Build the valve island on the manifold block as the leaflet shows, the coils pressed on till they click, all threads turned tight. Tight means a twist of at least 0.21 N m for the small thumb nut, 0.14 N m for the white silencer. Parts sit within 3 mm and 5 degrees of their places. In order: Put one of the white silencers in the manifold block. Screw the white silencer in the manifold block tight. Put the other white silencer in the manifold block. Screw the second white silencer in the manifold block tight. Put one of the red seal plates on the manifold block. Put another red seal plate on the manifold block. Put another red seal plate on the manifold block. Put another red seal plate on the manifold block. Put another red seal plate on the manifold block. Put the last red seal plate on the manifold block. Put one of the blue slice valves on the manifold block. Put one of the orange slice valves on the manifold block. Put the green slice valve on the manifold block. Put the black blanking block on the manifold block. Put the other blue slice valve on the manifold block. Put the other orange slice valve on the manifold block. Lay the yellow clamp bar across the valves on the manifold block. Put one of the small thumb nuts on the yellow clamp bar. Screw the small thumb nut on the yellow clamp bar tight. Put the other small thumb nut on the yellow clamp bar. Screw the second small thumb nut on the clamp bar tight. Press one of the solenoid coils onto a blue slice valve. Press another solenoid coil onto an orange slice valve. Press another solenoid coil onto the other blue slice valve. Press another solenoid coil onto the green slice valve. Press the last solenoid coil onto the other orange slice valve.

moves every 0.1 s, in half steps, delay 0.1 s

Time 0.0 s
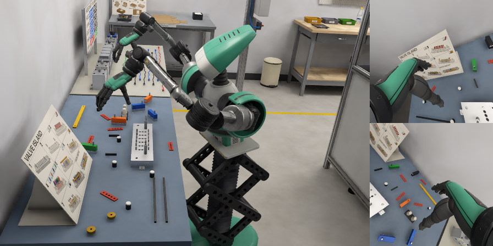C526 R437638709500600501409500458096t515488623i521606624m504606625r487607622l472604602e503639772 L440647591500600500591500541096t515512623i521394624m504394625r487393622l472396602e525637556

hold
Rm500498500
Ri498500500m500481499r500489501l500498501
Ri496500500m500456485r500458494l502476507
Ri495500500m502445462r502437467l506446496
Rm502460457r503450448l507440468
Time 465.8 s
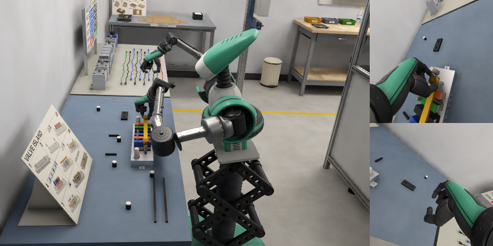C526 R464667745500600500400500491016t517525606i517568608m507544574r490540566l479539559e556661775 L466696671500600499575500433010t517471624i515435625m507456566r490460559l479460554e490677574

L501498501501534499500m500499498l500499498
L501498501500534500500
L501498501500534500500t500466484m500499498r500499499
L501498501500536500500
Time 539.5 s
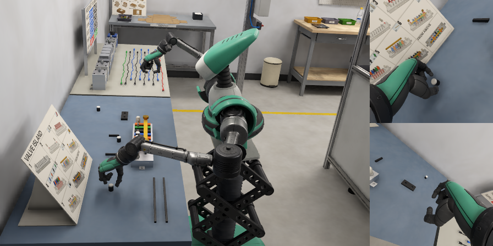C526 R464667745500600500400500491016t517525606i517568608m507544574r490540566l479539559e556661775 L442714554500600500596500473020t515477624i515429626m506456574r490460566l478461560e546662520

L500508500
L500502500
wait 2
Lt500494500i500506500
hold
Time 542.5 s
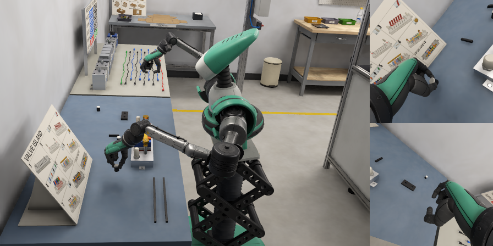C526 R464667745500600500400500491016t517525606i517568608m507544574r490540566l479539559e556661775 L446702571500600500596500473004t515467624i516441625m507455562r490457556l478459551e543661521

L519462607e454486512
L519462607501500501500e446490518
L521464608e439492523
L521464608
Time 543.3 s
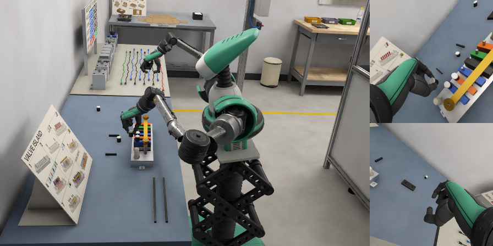C526 R464667745500600500400500491016t517525606i517568608m507544574r490540566l479539559e556661776 L455687616499600501596501474004t515467624i516441625m507455562r490457556l478459551e518657532

L518496590
L513508569
L509516546
L504516525
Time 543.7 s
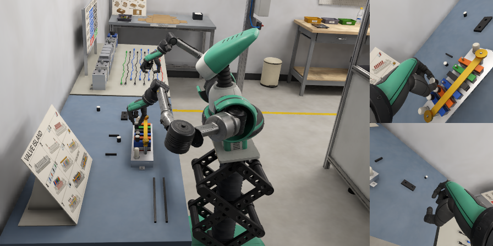C526 R464667745500600500400500491016t517525606i517568608m507544574r490540566l479539559e556661776 L459687634499600501596501474004t515467624i516441625m507455562r490457556l478459551e505654543

L502508510
L501502501
hold
hold
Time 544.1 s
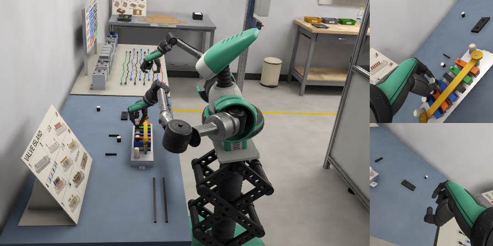C526 R464667745500600500400500491016t517525606i517568608m507544574r490540566l479539559e556661776 L459688636499600502596502474004t515467624i516441625m507455562r490457556l478459551e503655546

hold
L503502503
L506504503
L506506503
hold
L501502501t507461479
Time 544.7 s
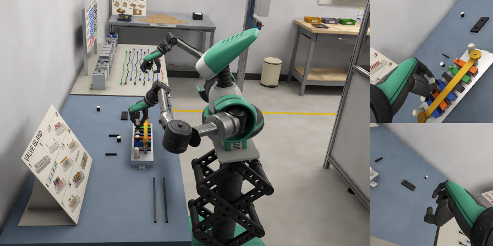C526 R464667745500600500400500491016t517525606i517568608m507544574r490540566l479539559e556661776 L460689636499600502596502474004t515467624i516441625m507455562r490457556l478459551e503655546

hold
hold
hold
L500500500
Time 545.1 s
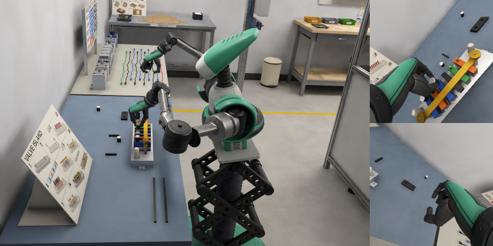C526 R464667745500600500400500491016t517525606i517568608m507544574r490540566l479539559e556661776 L460690637499600502596502474004t517467624i516441625m507455562r490457556l478459551e503655546

L500502500
L500504500
L500506500
L500508500
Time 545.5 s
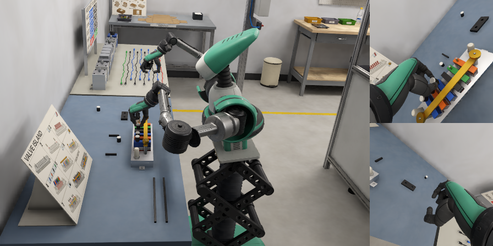C526 R464667745500600500400500491016t517525606i517568608m507544574r490540566l479539559e556661776 L460690637499600502596502474004t518467624i516441625m507455562r490457556l478459551e503656546

L501510499t503461480
L501510499
L500498500
hold
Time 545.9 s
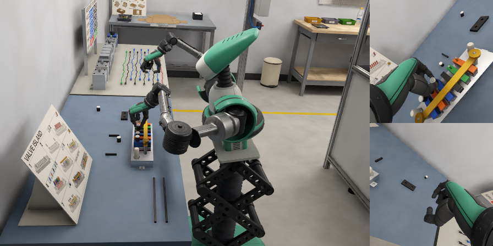C526 R465667745500600500400500491016t517525606i517568608m507544574r490540566l479539559e557661776 L460691637498600502596502474004t518467624i516441625m507455562r490457556l478459551e503656545

hold
hold
hold
Lt502462480i509539476
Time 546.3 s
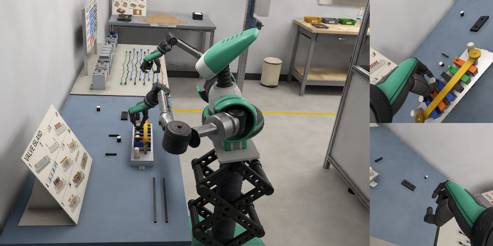C526 R464667745500600500400500491016t517525606i517568608m507544574r490540566l479539559e556661775 L460691637499600502596502474004t518467624i516441625m507455562r490457556l478459551e503656546

L501500499t501464481i508537478
L501498499t500466484i507535481
L501494499t501469486i507533483
Lt501470487i506531484
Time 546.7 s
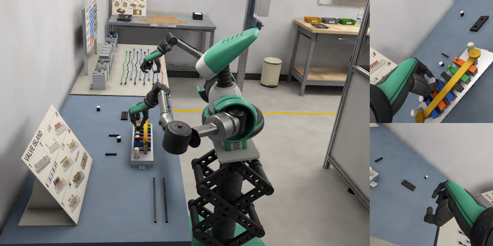C526 R464667745500600500400500491016t517525606i517568608m507544574r490540566l479539559e556661776 L460691637499600502596502474004t517467624i516441625m507455562r490457556l478459551e503656546

L499494499t502471488i506530485
Lt502472488
Li506529486
L501498499t502473489
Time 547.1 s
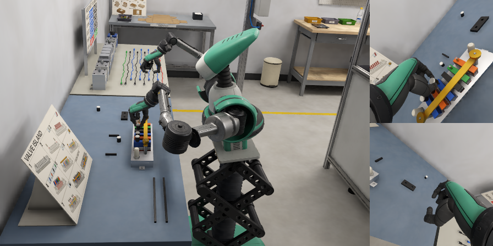C526 R464667745500600500400500491016t517525606i517568608m507544574r490540566l479539559e556661776 L460690636499600502596502474005t516467624i516441625m507455562r490457556l478459551e503656546

Li506528486
hold
Li505528487
L500500500
L500502500
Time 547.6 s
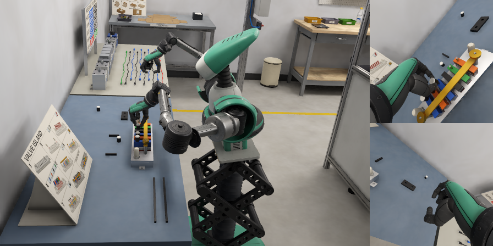C526 R464667745500600500400500491016t517525606i517568608m507544574r490540566l479539559e556661776 L460690636499600502596502474005t515468624i516441625m507455562r490457556l478459551e503656545

L499504499
L499504499
L500506500
L500508500
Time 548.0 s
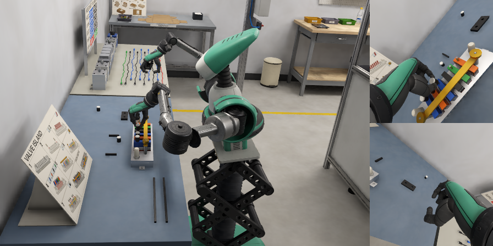C526 R464667745500600500400500491016t517525606i517568608m507544574r490540566l479539559e556661776 L460690636499600502596502474005t514467624i517441626m507455562r490457556l478459551e503656545

L500510500
L500510500
L501510501t506474490i504527487
hold
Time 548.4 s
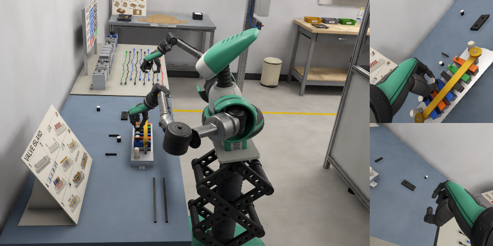C526 R464667745500600500400500491016t517525606i517568608m507544574r490540566l479539559e556661776 L460692636499600502596502474004t513467624i517441626m507455562r490457556l478459551e503657545

L501502499
hold
hold
L500500500
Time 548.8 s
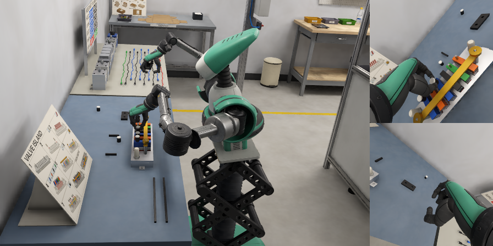C526 R464667745500600500400500491016t517525606i517568608m507544574r490540566l479539559e556661776 L460693636499600502596502474005t516468624i516441625m507455562r490457556l478459551e503658545

L500504500
L500508500
L500510500t502473489
L500510500
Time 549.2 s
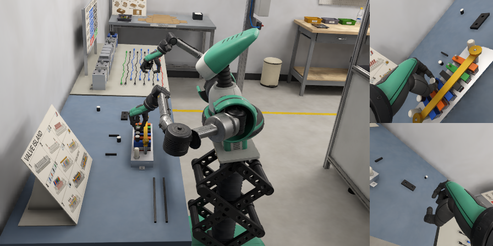C526 R464667745500600500400500491016t517525606i517568608m507544574r490540566l479539559e556661776 L460694636499600502596502474005t517468624i516441625m507455562r490457556l478459551e503658545

L500508500
L500508500
L500512500
L500516500
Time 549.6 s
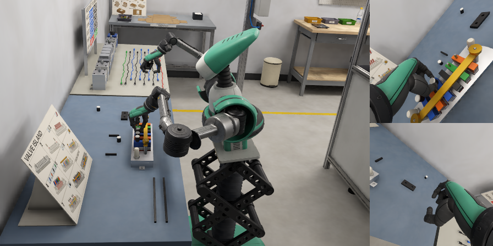C526 R464667745500600500400500491016t517525606i517568608m507544574r490540566l479539559e556661776 L460696636499600502596502474005t516468624i516441625m507455562r490457556l478459551e503659545

L501520499
L501522499
L501522499
hold
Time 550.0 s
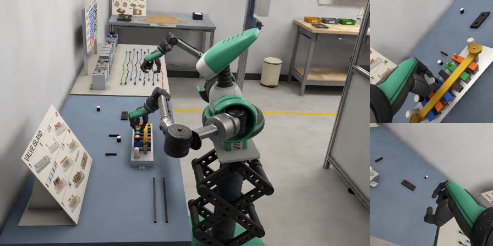C526 R465667745500600500400500491016t517525606i517568608m507544574r490540566l479539559e557661775 L460696636498600502596503474005t516467624i516441625m507455562r490457556l478459551e503659545

hold
L500500500
hold
L500504500500500500500
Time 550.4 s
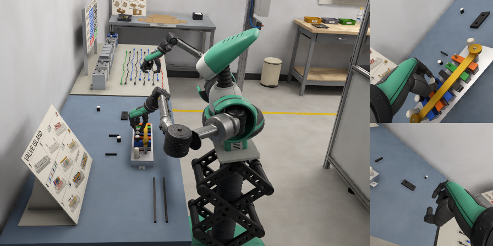C526 R464667745500600500400500491016t517525606i517568608m507544574r490540566l479539559e557661775 L460696636499600502596502474005t516468624i516441625m507455562r490457556l478459551e503659545

hold
hold
hold
L500500500
hold
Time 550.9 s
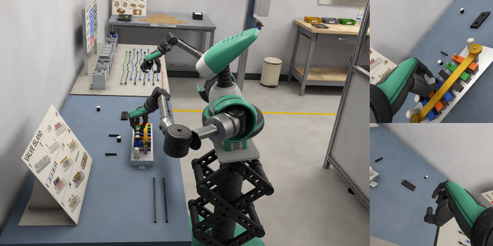C526 R464667745500600500400500491016t517525606i517568608m507544574r490540566l479539559e556661776 L460696636498600502596502474005t516467624i516441625m507455562r490457556l478459551e503659545

hold
R500500500 L500500500
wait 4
Lt501481493i503519492
L500502500t500494498i501506498
L501504499t500501500i500499500
Lt500501500i500499500
Lt500502500i500499500
L500502500t500502500i500498500
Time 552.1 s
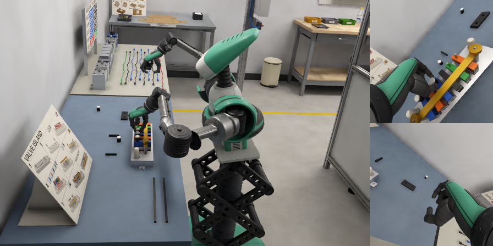C526 R464667745500600500400500491016t517525606i517568608m507544574r490540566l479539559e556661776 L460696636498600502596502474008t516469624i515439626m507455562r490457556l478459551e503659545

Lt500506500i500494500m500500502r500501502l500501501
Lt500506500i500491499m500501505r500502504l500501504
Lt499504500i499494500m500503506r500503505l501502506
Lm500502508r500501506
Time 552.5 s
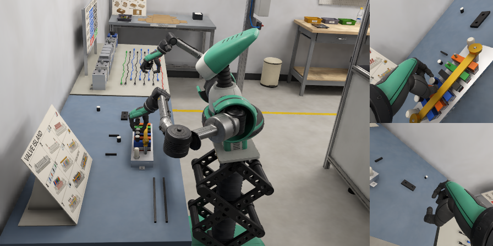C526 R464667745500600500400500491016t517525606i517568608m507544574r490540566l479539559e556661775 L460697636498600502596502474016t516475624i516433625m507455564r490458558l478459552e503659545

Lm500500506l500500502
Lt499502501m500500502r500499503l500500502
Lm500500502r500500502
Lm500500502r500500502l501501502
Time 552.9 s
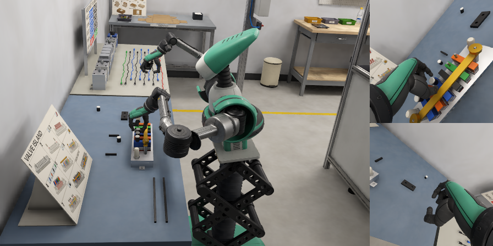C526 R464667745500600500400500491016t517525606i517568608m507544574r490540566l479539559e556661775 L460696636498600502596502474017t515475624i515430626m507457572r490459564l478461557e503659545

L500496500t500502500l500500502
L500480500r500501501l500500501
L497464503m499499501
L486462509499498499500t501500500
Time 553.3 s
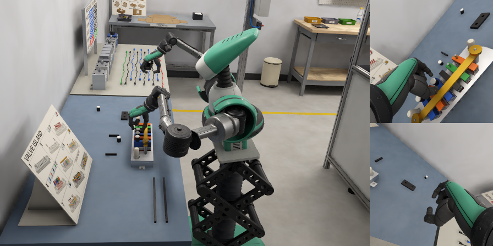C526 R464667745500600500400500491016t517525606i517568608m507544574r490540566l479539559e556661776 L459694636498600502596502474019t515477624i515430626m507457574r490460566l478461559e503659545

L472474515t500499500
L455494526499496499500t500499500
L442518531
L438546535500496500500
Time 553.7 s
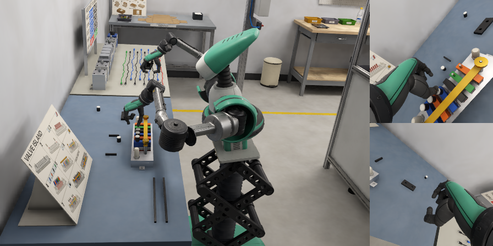C526 R464667745500600500400500491016t517525606i517568608m507544574r490540566l479539559e556661776 L452690640500600501597501476018t515476624i515430626m506457574r490460566l478461559e499656550

L438566535500494500500e472522545
L443572532499494501500e477522544
L452564526499496501500
L466548520
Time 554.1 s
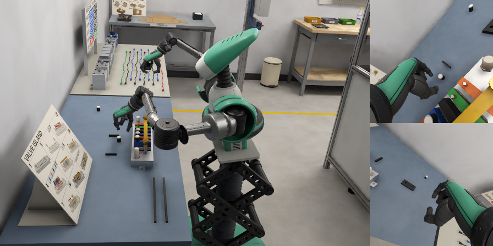C526 R464667745500600500400500491016t517525606i517568608m507544574r490540566l479539559e556661776 L440703648501600500598499479018t515476624i515430626m506457574r490460566l478461559e493660560

L478534512
L490518505
L497506500
L500500500
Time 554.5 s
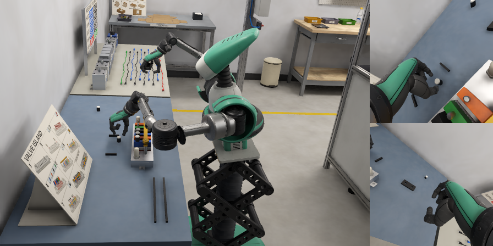C526 R464667745500600500400500491016t517525606i517568608m507544574r490540566l479539559e557661775 L436709650500600500598500479018t515476624i515430626m506457574r490460566l478461559e492664564

L500500500500498500500
hold
hold
L500500500
L500506503t500501500i500499500
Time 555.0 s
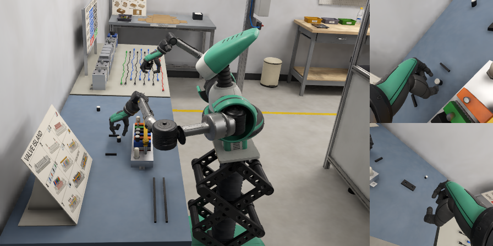C526 R464667745500600500400500491016t517525606i517568608m507544574r490540566l479539559e557661775 L436709650500600500598500480018t515476624i515430626m506457574r490460566l478461559e492664565

L500514506499502501500
L500522506
L500526503
L500522500
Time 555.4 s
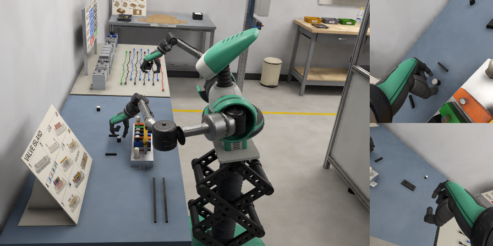C526 R464667745500600500400500491016t517525606i517568608m507544574r490540566l479539559e557661775 L436713651500600499598500479020t515477624i515429626m506457574r490460566l478461559e491665565

L501514499
L501508499
hold
hold
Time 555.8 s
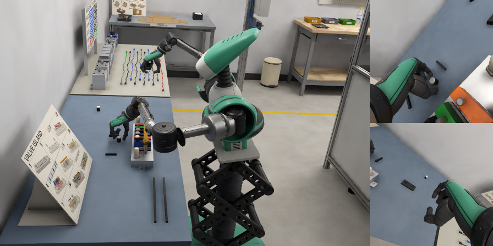C526 R464667745500600500400500491016t517525606i517568608m507544574r490540566l479539559e557661775 L436716651500600499598500479020t515477624i515429626m506456574r490460566l478461559e492667565

hold
Lt500494500i500506500
hold
L500500500t500495500i500506500
Lt500495500i500506500
Lt500496500i500506500
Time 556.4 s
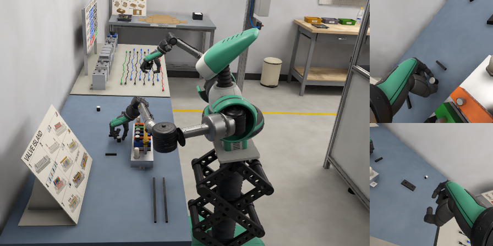C526 R464667745500600500400500491016t517525606i517568608m507544574r490540566l479539559e557661775 L436716651500600499598500480012t515472625i515434626m506457574r490460566l478461559e492667565

Lt500496500i501507500
Lt500499500i500503500
Lt501489497i502512496m500500498r500500499l501500499
Lt502478492i504521491m500500497r500500497l501500497
